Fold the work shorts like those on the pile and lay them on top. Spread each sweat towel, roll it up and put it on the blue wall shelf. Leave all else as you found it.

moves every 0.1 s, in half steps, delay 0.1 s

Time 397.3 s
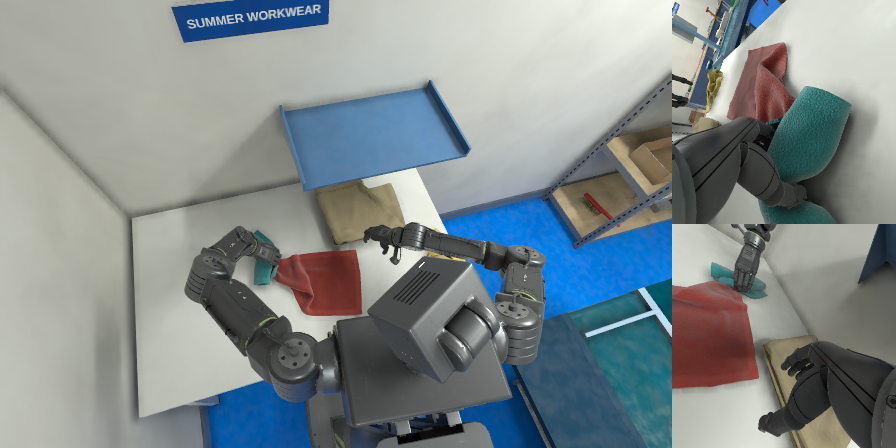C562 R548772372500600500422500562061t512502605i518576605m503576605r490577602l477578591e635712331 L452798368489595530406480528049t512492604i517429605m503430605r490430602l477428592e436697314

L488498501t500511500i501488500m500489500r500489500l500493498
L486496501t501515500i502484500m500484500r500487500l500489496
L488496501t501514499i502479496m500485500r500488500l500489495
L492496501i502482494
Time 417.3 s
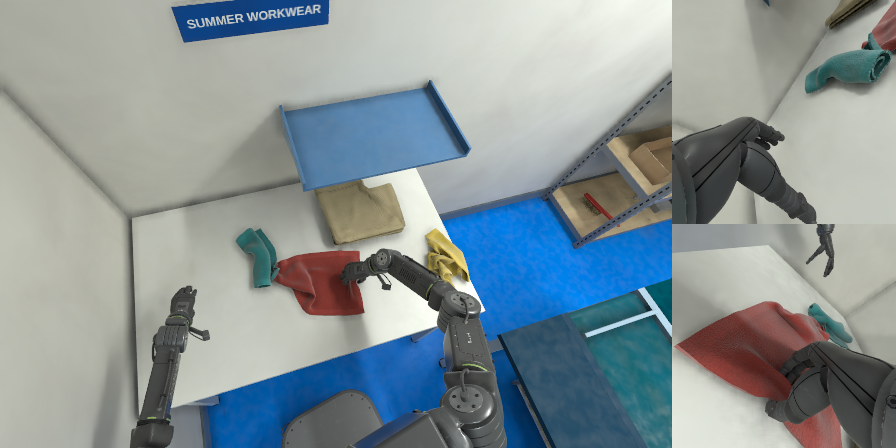C562 R530800349499600500400499496030t513519605i518561605m503561605r490555603l477557592e589718300 L400778320482597517503518402081t513511603i518413605m503410606r489410602l477415587e417718219

Rt500505500i500495500m500495500r500494500l500494500
Rt500505500i500495500m500496500r500494499l500494500
Rt500505500i500495500m500496500r500494499l500494500
Rt500505500i500495500m500496501r500494500l501494500
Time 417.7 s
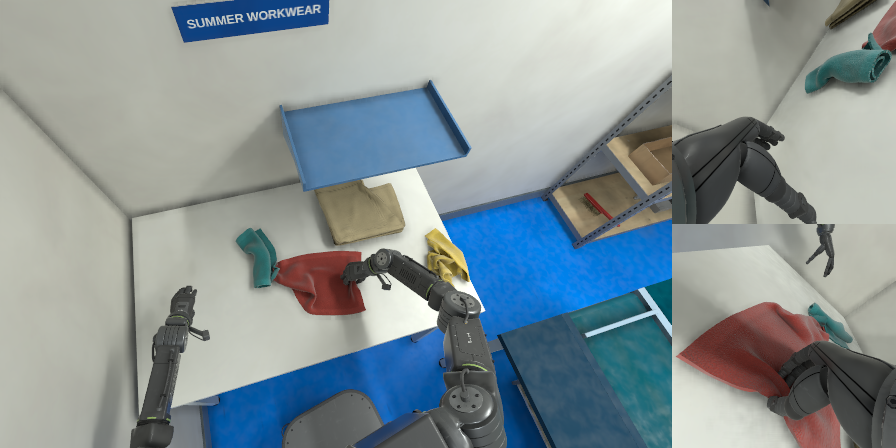C562 R530800349499600500400499496020t513524605i518557605m503556605r490548602l476549592e589718300 L400778320482597517503518402081t513511603i518413605m503410606r489410602l477415587e417718219

Rt500506500i500495500m500496501r500495500l501494500
Rt500506500i500495500m500495500r500495500l500494500
Rt500506500i500494500m500495500r500494500l500495500
Rt500507499i500494500m500495500
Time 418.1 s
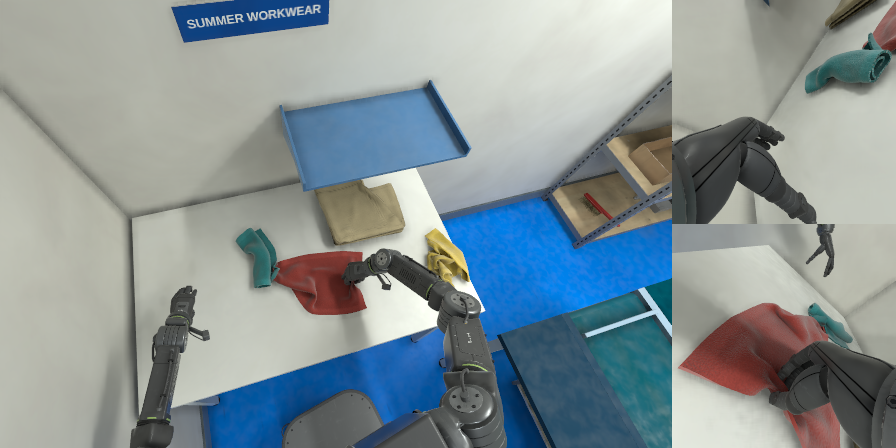C562 R530800349499600500400499496010t513529605i518552606m503551605r490542603l476542592e589718300 L400778320482597517503518402081t513511603i518413605m503410606r489410602l477415587e417718219

Rt500508499i500493500m500495500
R506506498t500505499i500492500m500494500r500498499
Rt500508498i500495499m500498499r500502499l500503500
Rt501517495i499491497m500495498r500501499l500502500
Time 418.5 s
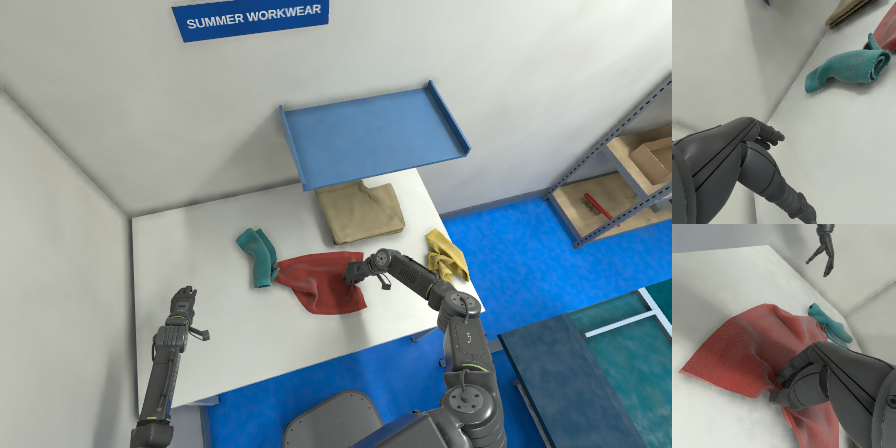C562 R530800349499600500400499496007t513529606i518548607m503548606r489539603l477540592e589718300 L400778320482597517503518402081t513511603i518413605m503410606r489410602l477415587e417718219

Rt502525491i499489495m501493497l500501500
Rt502526490i499487495r500499500
hold
Rm500492497
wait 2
R500492498500502502500e506492504
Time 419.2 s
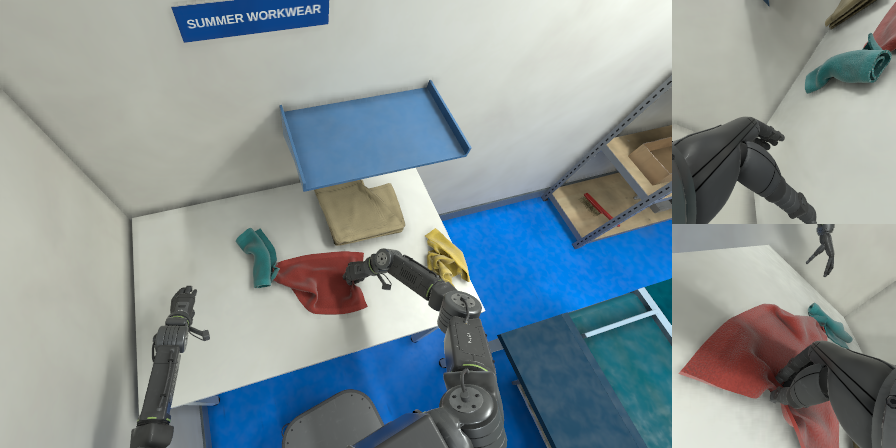C562 R531800349499600500400499496005t513531606i518548607m503549606r489540602l477542592e589718300 L401778320482597517503518402081t513511603i518413605m503410606r489410602l477415587e417718219

R494474496500504506500e518484505
R484448495501508510500
R475424494501512516500
R469414490501516518500
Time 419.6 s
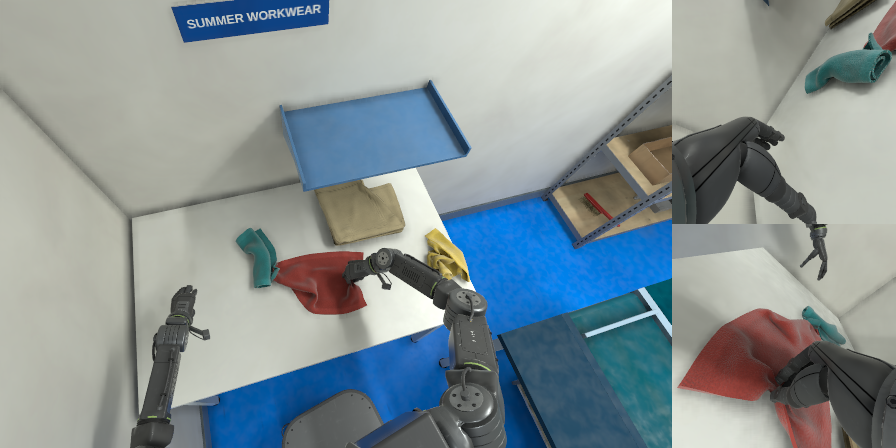C562 R528794349495600500400495500004t513532606i518548606m503548606r489540602l477542592e594714301 L401778320482597517503517402081t513511603i518413605m503410606r489410602l477415587e417718219

R465410488501518520500
R459412487502520522500
R455414485502522522500
R449418484503522520500
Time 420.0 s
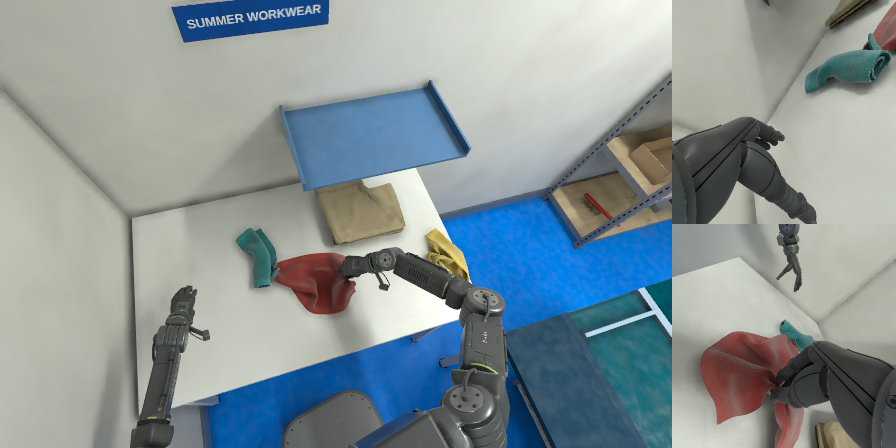C562 R522779347484599503402483511004t512532606i518548607m503549607r489540602l477542592e602709300 L401778320482597517503517402081t513511603i518413605m503410606r489410602l477415587e417718219

R447420482505522520500
R442422480505524518500e513466513
R440424478505524518500e505468516
R436428477503524520500
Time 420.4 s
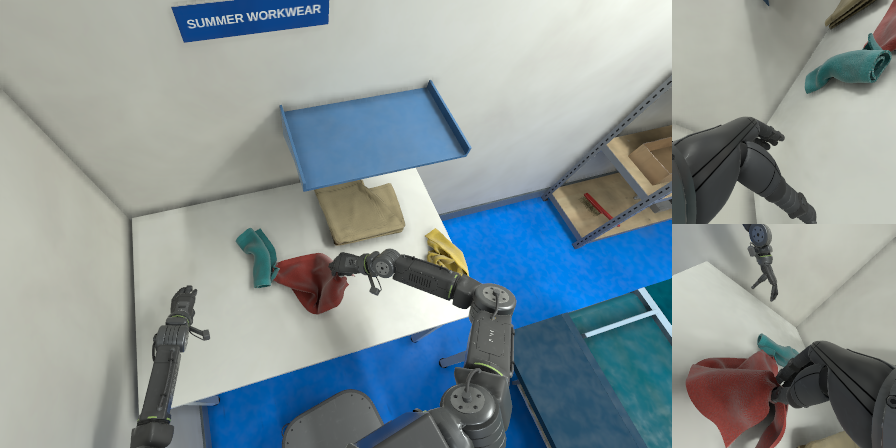C562 R512766345475596509406474523004t512532606i518548607m503549607r489540602l477542592e605704301 L401778320482597517503517402081t513511603i518413605m503410606r489410602l477415587e417718219

R432430475504522522500
R430432473504524522500
R428436473505524520500
R426440477507528520500
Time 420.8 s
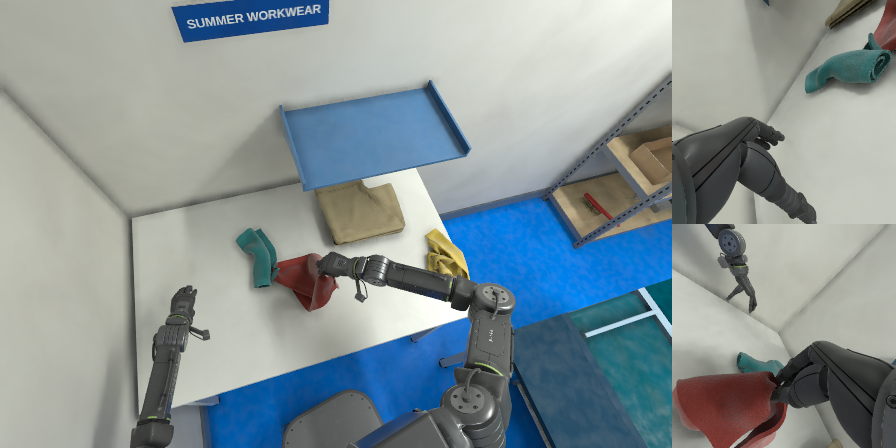C562 R500755341466593515414463534004t511533605i518548607m503550607r489540602l477542592e603708300 L401778320482597517503517402081t513511603i518413605m503410606r489410602l477415587e417718219

R424446479507530520500
R424452481509532517500
R423454484511536515500
R421458486513538513500
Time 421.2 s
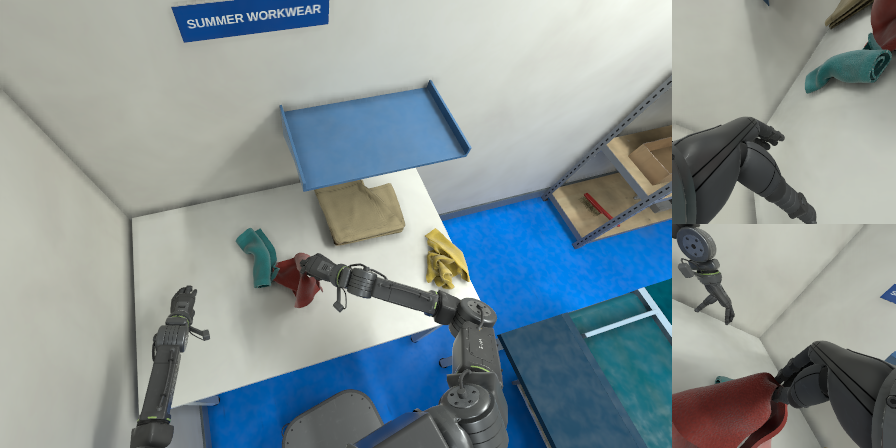C562 R487747338461589525424454546003t510533605i518548607m503550607r489540602l477542592e594723294 L401778320482597517503517402081t513511603i518413605m503410606r489410602l477415587e417718219

R419460488513538513500
R415462488513538513500
R417464490513534513500
R439476492511524509500
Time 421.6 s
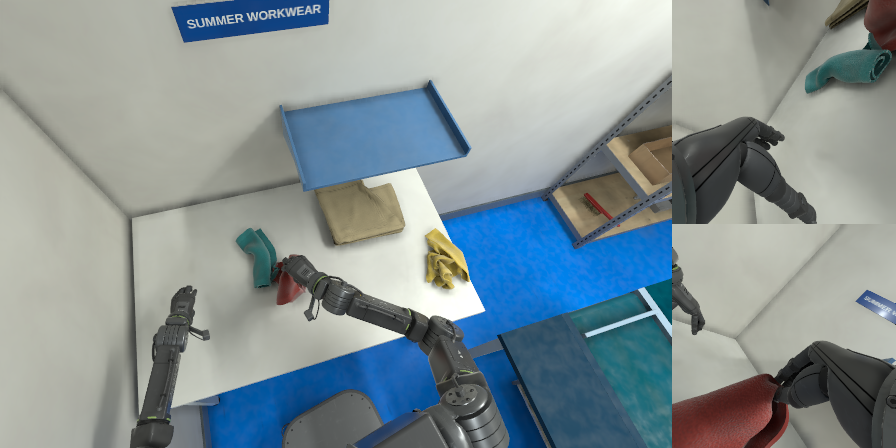C562 R473741337461583539439445557003t509533605i518548607m503551608r489540602l477542592e575735285 L400778320482597517503517402081t513511603i518413605m503410606r489410602l477415587e417718219

R468486494
hold
R500498498
hold
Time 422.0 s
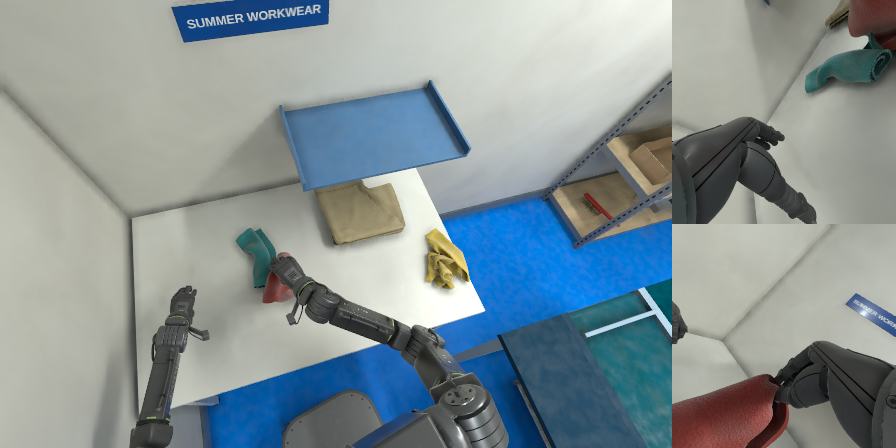C562 R469739337462582544444442559003t509534605i518548607m503551608r489540602l477542592e569737283 L400778320482597517503518402081t513511603i518413605m503410606r489410602l477415587e417718219

L502498498
hold
hold
hold
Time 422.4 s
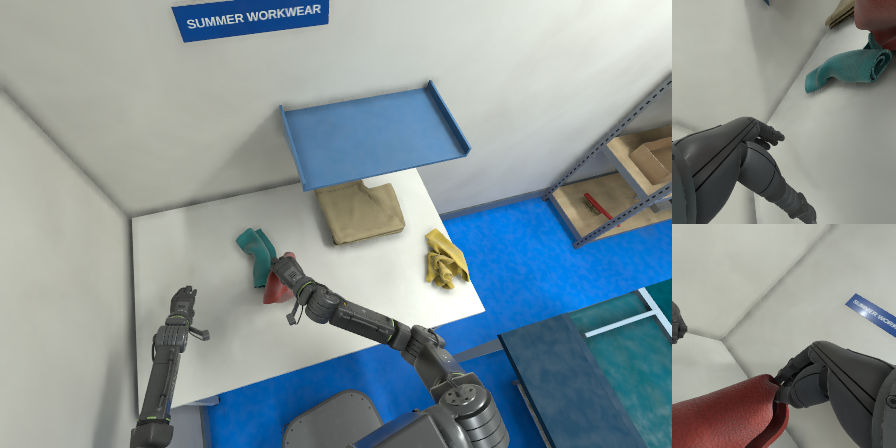C562 R469739337462582544444442559003t509534605i518548607m503551608r489540602l477542592e569737283 L400778320482597517503518402081t513511603i518413605m503410606r489410602l477415587e417718219

R502498498500502500500
hold
hold
hold
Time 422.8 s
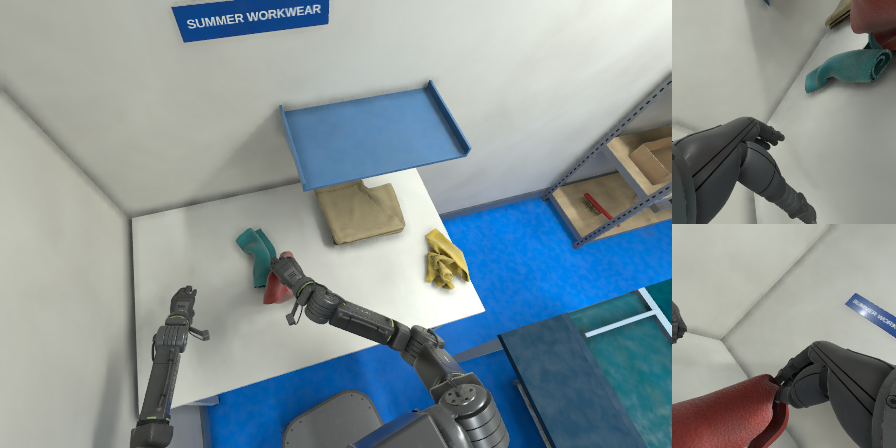C562 R469739337462582544444442559003t509534605i518548607m503551608r489540602l477542592e568737282 L400778320482597517503518402081t513511603i518413605m503410606r489410602l477415587e417718219

hold
hold
hold
hold
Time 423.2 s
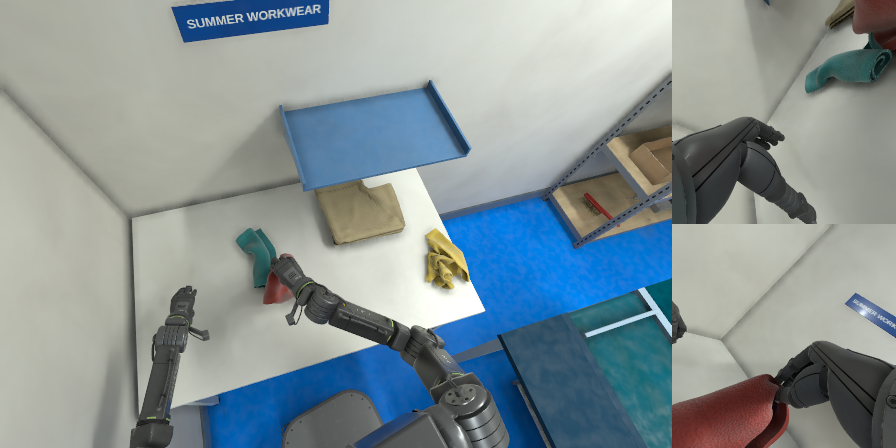C562 R469739337462582544444442559003t509534605i518548607m503551608r489540602l477542592e568737282 L400778320482597517503518402081t513511603i518413605m503410606r489410602l477415587e417718219

hold
hold
hold
hold
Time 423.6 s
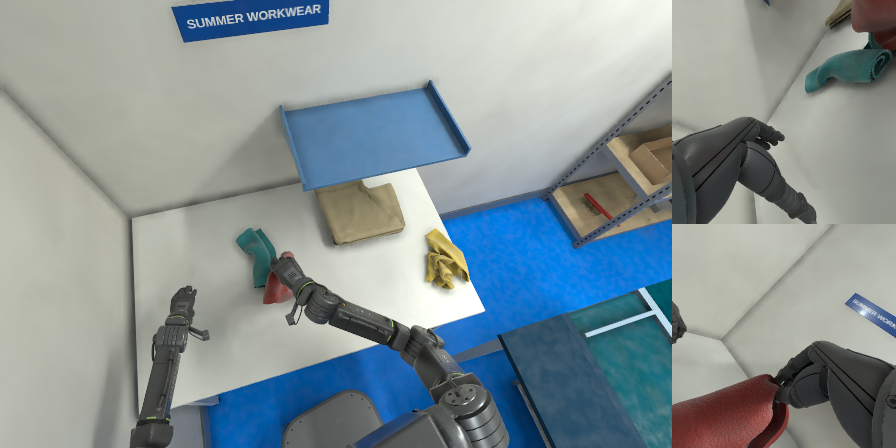C562 R469739337462582544444442559003t509534605i518548607m503551608r489540602l477542592e568737282 L400778320482597517503518402081t513511603i518413605m503410606r489410602l477415587e417718219

hold
hold
hold
hold
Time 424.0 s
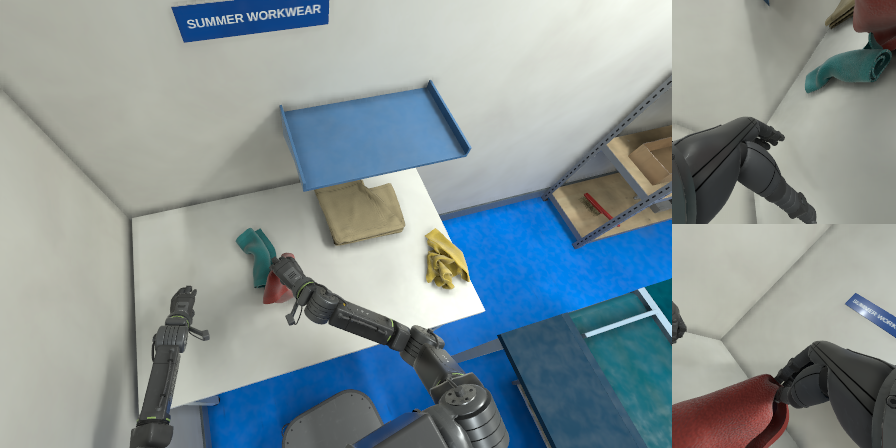C562 R469739337462582544444442559003t509534605i518548607m503551608r489540602l477542592e568737282 L400778320482597517503518402081t513511603i518413605m503410606r489410602l477415587e417718219

hold
hold
hold
hold
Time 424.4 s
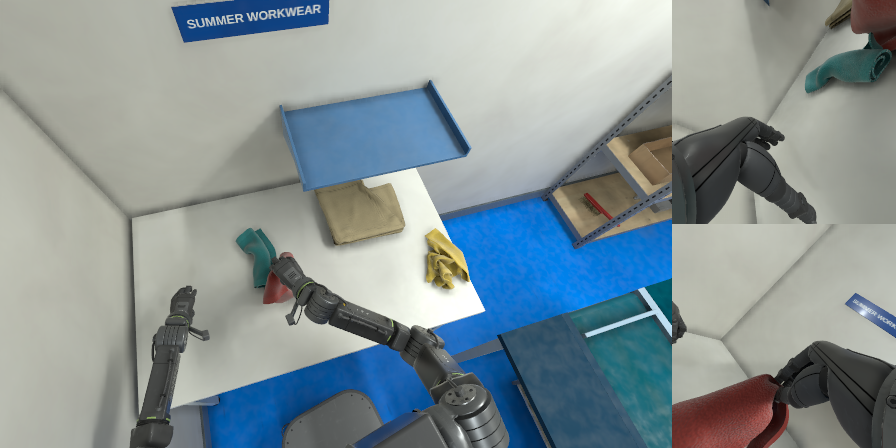C562 R469739337462582544444442559003t509534605i518548607m503551608r489540602l477542592e568737282 L400778320482597517503518402081t513511603i518413605m503410606r489410602l477415587e417718219

hold
hold
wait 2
L510496493506502500500t500495501i500504500m500505499r500505500l500505503
R498496498 L517492489512502497500t500490501i500510500m500511499r500511500l500510504
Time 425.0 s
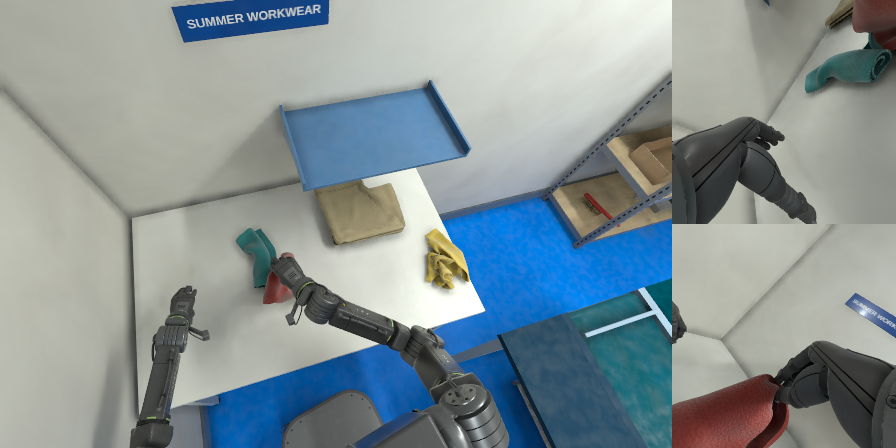C562 R469739337462582544444442559003t509534605i518548607m503551608r489540602l477541592e568737282 L401778320483597517502518402081t513509604i518415605m503412605r489411602l477416588e417718218

R496492498 L529486480522504496500t500487501i500510500m500512500r500512500l500510504
R492488497500502502500 L540480475532506494500t500488500m500512500r500512500l500502501
R492488497 L546478473536508493500t500495500i500501499m500506500r500505500l500502501
R490488497502502502500 L550478472537508491500m500501500r500504500
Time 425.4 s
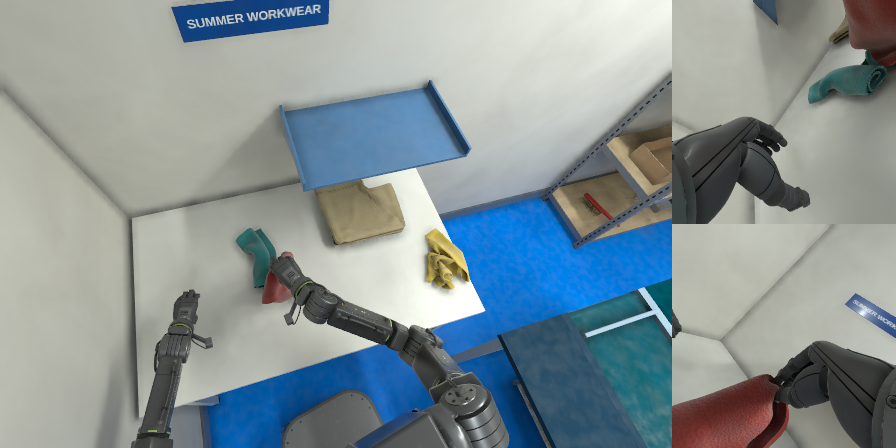C562 R467738336462581544445442560003t509534605i518548607m503551608r489540602l477542592e567737282 L406776317486594532500533405058t513495604i518425605m503426605r490425602l476423591e417721209

R492488497502502502500 L550478474537508491500t500491500i500505500m500502500
R492488497 L550478474539508491500t500498500i500502500
R492488499500502502500 L552476476539508491500t500493500i500504500m500503500
R490488499500502502500 L552476476539508491500t500502500i500501500m500501500
